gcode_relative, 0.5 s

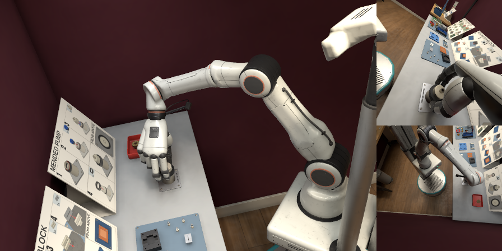R 591 166 63, 0 -1 -100, -39 92 0, 53, tips 22 29 177, 34 103 178, 9 104 178, -14 57 94, -30 55 85. Base. Camera -155 887 1069, 50 -60 -62, -82 -55 -14

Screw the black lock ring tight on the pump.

G91 G1 X-0.7 Y1.1 Z-0.3 A0.2 B-0.1 C-41.5 S35.1
M100 (thumb) 1.8 28.0 -7.0
M100 (index) -1.8 -15.0 -3.2
M100 (middle) 0.1 -13.8 -3.9
M100 (ring) 0.2 -0.3 -6.5
M100 (little) 0.4 0.8 -5.8
